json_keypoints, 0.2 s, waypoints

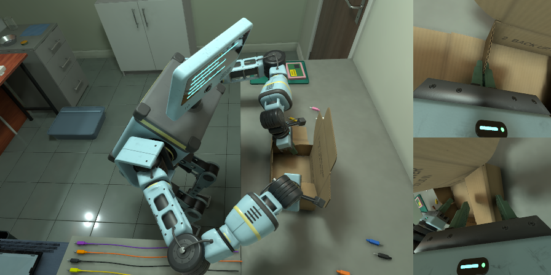R 580 -152 90, 22 52 -83, 13 -85 -51, 60. L 553 73 31, 51 7 -86, 14 -99 0, 2. Base. Camera 503 -645 927, -28 59 -76, 94 33 -9
{"right": {"points": [554.0, -215.1, 189.4, 574.7, -118.3, 110.7, 585.1, -186.7, 70.1]}, "left": {"points": [492.2, 64.3, 133.7, 554.5, 61.9, 30.5, 551.5, 83.8, 30.6]}, "base": [0.0, 0.0, 0.000]}

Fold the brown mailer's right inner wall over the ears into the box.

{"right": {"points": [550.8, -197.0, 189.5, 575.4, -114.1, 98.1, 585.6, -182.9, 69.5]}, "left": {"points": [492.9, 64.7, 123.6, 555.0, 63.7, 20.5, 552.3, 83.6, 20.6]}}
